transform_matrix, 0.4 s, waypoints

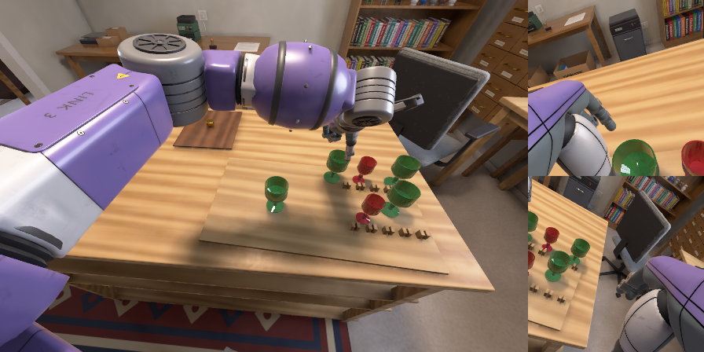R 345 -341 290, 0 0 -100, 100 0 0, 96, tips 15 -12 123, 21 106 124, 4 106 125, -13 107 122. L 615 -28 136, 13 -21 -97, -86 -51 0, 44, tips 15 -6 125, 15 -87 126, 6 -44 74, -10 -40 66. Base. Head 20 48. Camera 170 26 461, 63 23 -74, 34 -94 0
right matrix: 0.000 1.000 -0.001 0.345 1.000 0.000 0.001 -0.341 0.001 -0.001 -1.000 0.290; gripper: 0.096; thumb: 0.015 -0.012 0.123; index: 0.021 0.106 0.124; middle: 0.004 0.106 0.125; ring: -0.013 0.107 0.122
left matrix: 0.494 -0.860 0.129 0.615 -0.833 -0.511 -0.213 -0.028 0.249 -0.002 -0.968 0.136; gripper: 0.044; thumb: 0.015 -0.006 0.125; index: 0.015 -0.087 0.126; middle: 0.006 -0.044 0.074; ring: -0.010 -0.040 0.066
base: 0.000 0.000 0.000
head: 0.347 0.837

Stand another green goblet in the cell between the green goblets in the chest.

right matrix: 0.000 1.000 0.000 0.345 1.000 0.000 0.001 -0.340 0.001 0.000 -1.000 0.290
left matrix: 0.492 -0.860 0.134 0.618 -0.831 -0.510 -0.224 -0.031 0.261 -0.001 -0.965 0.131; gripper: 0.043; thumb: 0.015 -0.007 0.125; ring: -0.009 -0.041 0.066
